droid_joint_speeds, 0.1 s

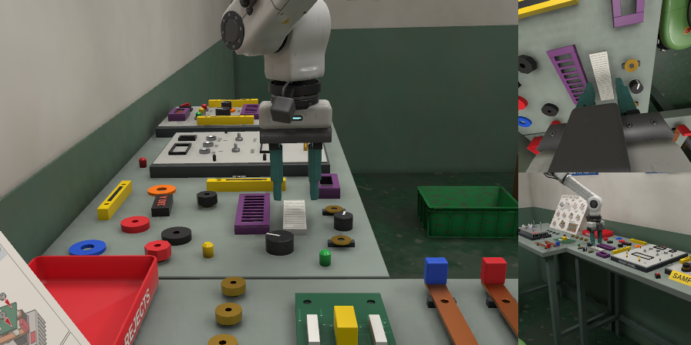R joints -60 80 131 102 -68 -53 41, 663 75 46, 0 0 -100, -100 7 0, 40. Torso joints 567. Base. Camera 734 823 310, -3 -95 -30, -100 3 -3

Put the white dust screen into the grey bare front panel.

[0.02, -0.06, 0.02, -0.09, 0.02, 0.03, 0.03, 0.58, -0.001, 0.000, 0.000, 0.00]
